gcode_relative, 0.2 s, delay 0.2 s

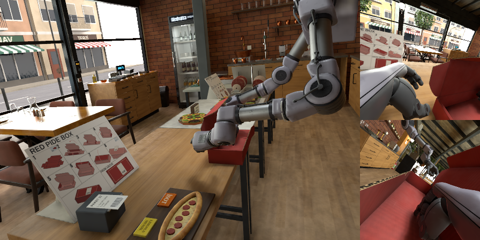R 430 6 813, -4 46 -89, -6 89 46, 0, tips 21 44 80, 20 48 125, 5 43 74, -11 40 66, -27 37 60. L 426 322 932, 20 -73 -66, -98 -14 -13, 45, tips 15 -17 124, 23 -77 125, 5 -77 125, -11 -40 66, -27 -38 59. Base. Camera -37 1245 1339, 51 -81 -27, -86 -50 -11

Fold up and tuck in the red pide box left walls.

T1 M100 (index) 0.1 -1.0 -0.6
T2 G91 G1 X8.0 Y2.9 Z-0.9 A-3.0 B1.7 C7.1 S44.7
